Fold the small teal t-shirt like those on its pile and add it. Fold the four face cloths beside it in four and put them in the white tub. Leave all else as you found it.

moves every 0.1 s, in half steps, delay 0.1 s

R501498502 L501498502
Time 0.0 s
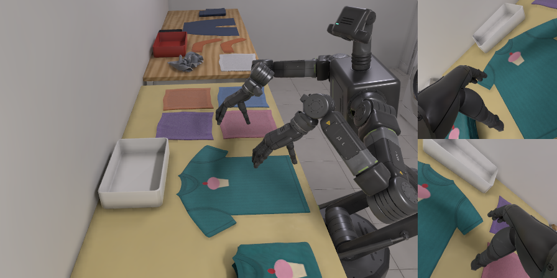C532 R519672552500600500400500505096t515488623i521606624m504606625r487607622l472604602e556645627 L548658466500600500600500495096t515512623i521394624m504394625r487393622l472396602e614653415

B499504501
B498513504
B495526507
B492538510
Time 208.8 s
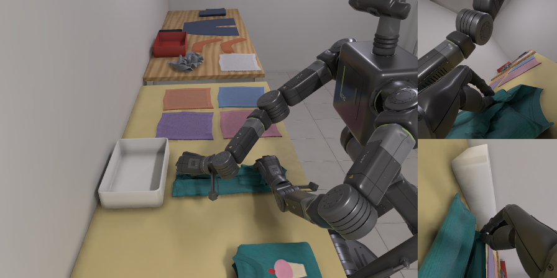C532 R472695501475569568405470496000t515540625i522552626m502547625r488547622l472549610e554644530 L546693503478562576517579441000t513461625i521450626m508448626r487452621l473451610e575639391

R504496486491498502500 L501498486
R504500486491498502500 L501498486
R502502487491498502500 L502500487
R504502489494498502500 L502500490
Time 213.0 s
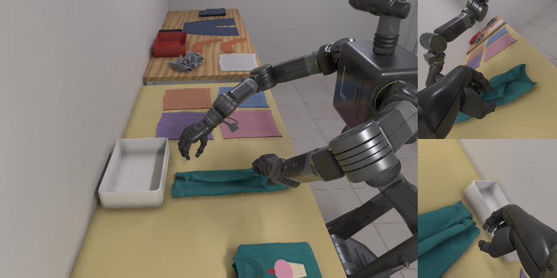C532 R480683510479598504414484451024t515527624i521566625m504567625r487567622l473569609e552639587 L546684478493594535519535408024t515473624i521434625m504434625r487433621l473431609e573595386

R507494539497472490500 L501490492482504497500e495472512
R507496539498474489500 L502490493483504496500e493472514
R507496539498476489500 L503494495483504496500e492476515
R506494537497476490500 L502494496483506496500e492480515
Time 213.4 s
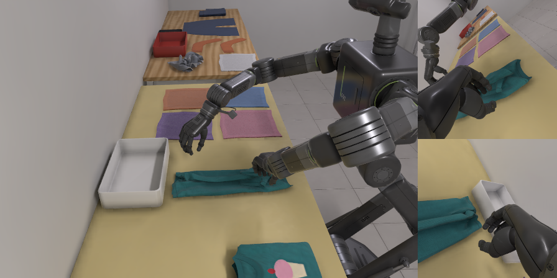C532 R482682519488599498426490434024t515527624i521566625m504567625r487567622l473569609e554635596 L546682475497598521516521404024t515473624i521434625m504434625r487433621l473431609e572589388

R506496537498474491500 L502494496483506499500e492482515
R505498533498478491500 L500496494486504499500
R504496526498484494500 L502496496489502499500e492482515
R503498513499490496500
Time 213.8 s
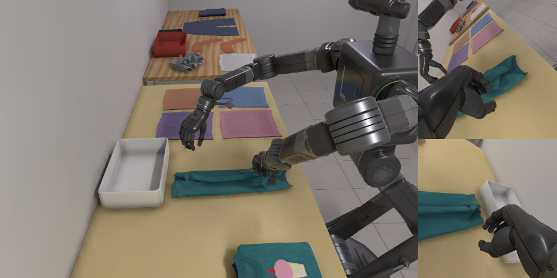C532 R482681525495600495437493423024t515527624i521566625m504567625r487567622l473569609e556632600 L546681474499599511513511401024t515473624i521434625m504434625r487433621l473431609e570585391

L502498499497500500500
hold
hold
L501498502
hold
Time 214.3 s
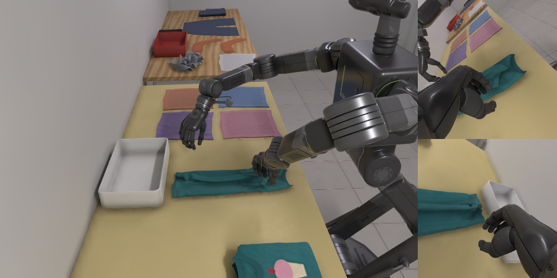C532 R483681526496600495439493421024t515527624i521566625m504567625r487567622l473569609e556632600 L546682473499600509513509401024t515473624i521434625m504434625r487433621l473431609e569583392

hold
hold
R503498497
hold
hold
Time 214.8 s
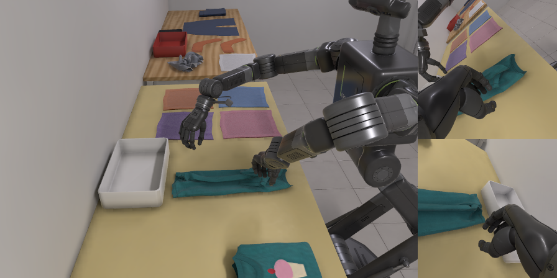C532 R483681526496600495439493421024t515527624i521566625m504567625r487567622l473569609e556632600 L546681474499600509513509401024t515473624i521434625m504434625r487433621l473431609e569583392

hold
R505498488500492500500t500495500i500505500m500505500r500505500l500505500
R508498472502484499500
R512500458503476500500
R514502451503472500500
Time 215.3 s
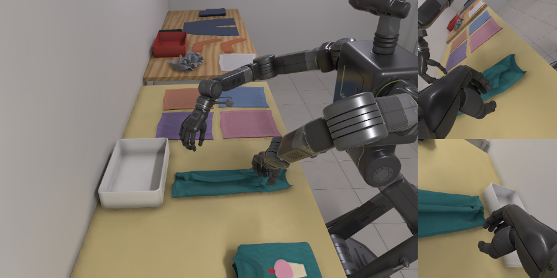C532 R484681524497600495443494418031t515524624i521570625m504570625r487571622l473573609e555632598 L546681474499600508513509401024t515473624i521434625m504434625r487433621l473431609e569583392

R515506447504468499500
R515508447504466499500
R514510449504464499500
R514512451503464497500
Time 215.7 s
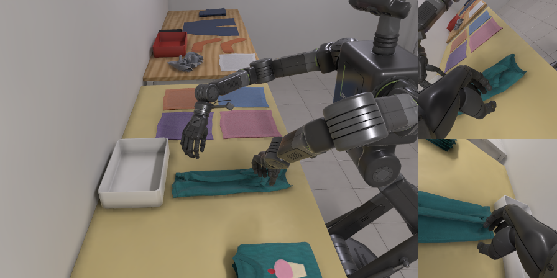C532 R486683513498600497462497408034t515522624i521571625m504572625r487572622l473574609e551633590 L546681473499600509513509401024t515473624i521434625m504434625r487433621l473431609e569583393

R514516454503466497500e480500446
R513520457504468499500
R513530460503470500500
R513538463500474500500
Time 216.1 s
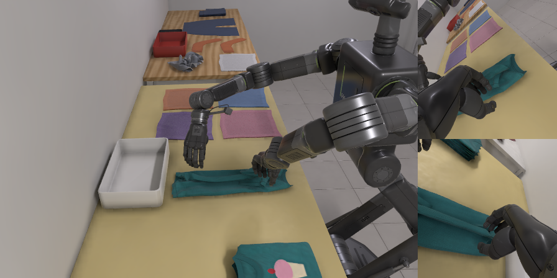C532 R488687504500600500485500401034t515522624i521571625m504572625r487572622l473574609e547634579 L546682473499600509513509401024t515473624i521434625m504434625r487433621l473431609e569583393

R509544477500482500500
R505540488500488500500
R503532497
R503524500
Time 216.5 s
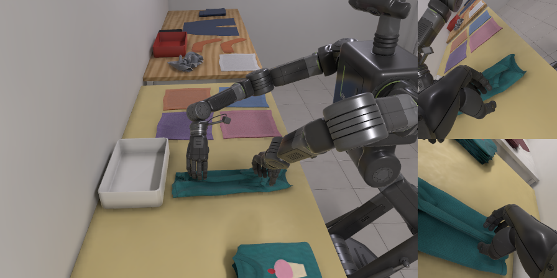C532 R490694499500600500498500400034t515522624i521571625m504572625r487572622l473574609e547638570 L546682473499600509513509401024t515473624i521434625m504434625r487433621l473431609e569583393

R500512503
R501504502
hold
hold
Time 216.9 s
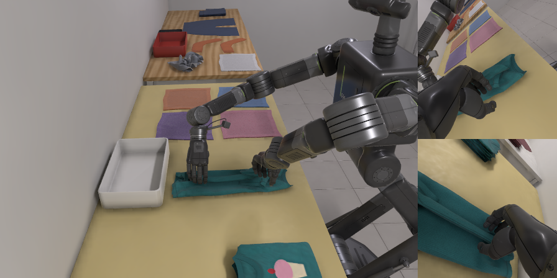C532 R490698498500600500500500400034t515522624i521571625m504572625r487572622l473574609e547639569 L546681473499600509513509401024t515473624i521434625m504434625r487433621l473431609e569583393

hold
hold
hold
R501496504
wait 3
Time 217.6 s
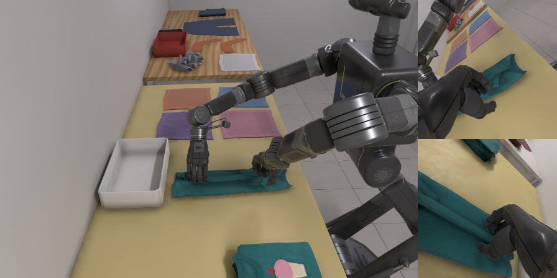C532 R490698499500600500500500400034t515522624i521571625m504572625r487572622l473574609e547639569 L546682473499600509513509401024t515473624i521434625m504434625r487433621l473431609e569583392

R501500502
R501506502
R503514500
R503516500
R501514502
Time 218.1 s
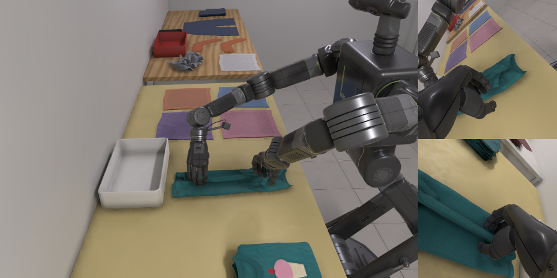C532 R490700498500600500500500400034t515522624i521571625m504572625r487572622l473574609e547640569 L546681473499600509513509401024t515473624i521434625m504434625r487433621l473431609e569583392

R501508502498498501500
R501504502
hold
R501502502
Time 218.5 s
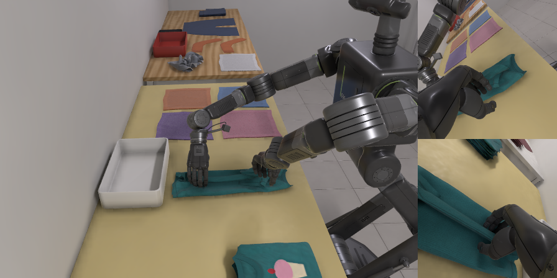C532 R490702498500600499501499400034t515522624i521571625m504572625r487572622l473574609e548641568 L546681473499600509513509401024t515473624i521434625m504434625r487433621l473431609e569583392

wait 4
Rt500494500i500507500m499506501r500506500l500506500
Rt500486500i500514500m499514501r500511500l500510500
Rt500479499i500522499m499521500r500514500l500513501
Rt500473498i500527498m500527498r500516500l500516498
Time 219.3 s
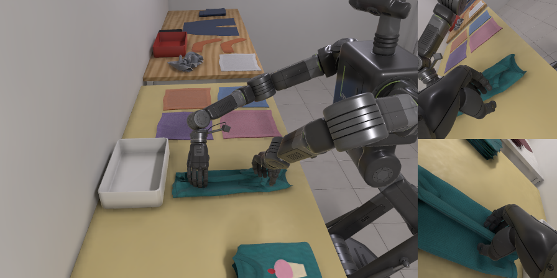C532 R490702498500600499501499400043t515518624i521576625m504576625r487577622l472579609e548641567 L546681473499600509513509401024t515473624i521434625m504434625r487433621l473431609e569583392

Rt500470496i500528496m500529497r500517499l500516495
Rt500471493i500526493m500530495r500516500l500514494
Rt501479493i500509498m500524495r500515500
Rt500496499i500497502
